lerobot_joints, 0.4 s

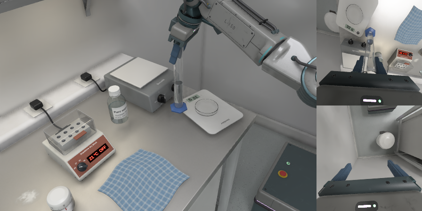R joints 48 0 68 0 -116 0, 725 -239 284, 0 0 -100, 0 100 0, 110. L joints 13 47 103 43 -94 19, 557 507 268, 31 6 -95, -17 98 0, 32. Torso joints 916. Camera 135 1076 649, 52 -58 -63, -77 -63 -5
{"right_j1.pos": 48.0, "right_j2.pos": 0.0, "right_j3.pos": 67.7, "right_j4.pos": 0.0, "right_j5.pos": -115.6, "right_j6.pos": 0.0, "right_grip.pos": 100, "left_j1.pos": 12.9, "left_j2.pos": 46.9, "left_j3.pos": 103.3, "left_j4.pos": 43.4, "left_j5.pos": -94.4, "left_j6.pos": 18.8, "left_grip.pos": 29, "t1.pos": 915.8}

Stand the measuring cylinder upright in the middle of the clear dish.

{"right_j1.pos": 48.0, "right_j2.pos": 0.0, "right_j3.pos": 67.7, "right_j4.pos": -0.1, "right_j5.pos": -115.6, "right_j6.pos": 0.0, "right_grip.pos": 100, "left_j1.pos": 7.0, "left_j2.pos": 40.3, "left_j3.pos": 118.0, "left_j4.pos": 37.3, "left_j5.pos": -101.4, "left_j6.pos": 26.8, "left_grip.pos": 21, "t1.pos": 915.9}
